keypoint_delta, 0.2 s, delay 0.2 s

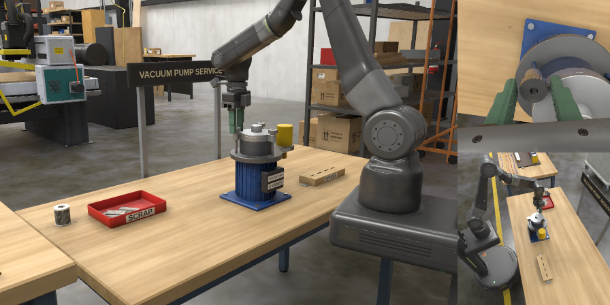R 25 266 1341, 0 100 0, 51 0 86, 37. Base. Camera 514, 0 25 97, 100 0 0

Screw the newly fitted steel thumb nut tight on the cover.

R500500500548499495453499505 B500500500
